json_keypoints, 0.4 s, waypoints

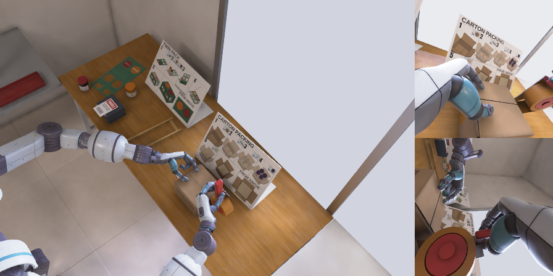R 916 -348 249, 93 18 -33, -1 88 48, 16, tips 11 38 152, 30 69 153, 7 81 156. L 914 -154 125, 13 -86 -49, -99 -13 -4, 28, tips 25 -25 153, 22 -93 154, 9 -54 91. Base. Camera 369 -836 1828, 37 39 -84, 78 -63 5
{"right": {"points": [805.1, -370.3, 288.4, 916.5, -364.4, 240.6, 916.3, -332.5, 257.8], "thumb": [11.2, 38.3, 152.0], "index": [30.1, 69.4, 152.6], "middle": [7.0, 80.6, 156.2]}, "left": {"points": [899.1, -50.6, 184.3, 890.5, -156.9, 124.1, 938.3, -150.8, 125.8], "thumb": [24.8, -25.2, 153.2], "index": [22.1, -93.2, 154.0], "middle": [8.6, -54.4, 91.1]}, "base": [0.0, 0.0, 0.000]}

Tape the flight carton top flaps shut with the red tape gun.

{"right": {"points": [804.1, -362.9, 296.8, 915.5, -363.6, 251.0, 915.3, -342.5, 255.2], "thumb": [35.2, 72.5, 139.7], "index": [29.4, 59.3, 148.3], "middle": [6.5, 60.7, 147.1]}, "left": {"points": [898.7, -51.0, 181.2, 888.0, -157.3, 120.5, 939.8, -150.6, 122.2], "thumb": [21.2, -22.1, 152.8], "index": [21.4, -95.1, 154.1], "middle": [8.6, -54.4, 91.3]}}
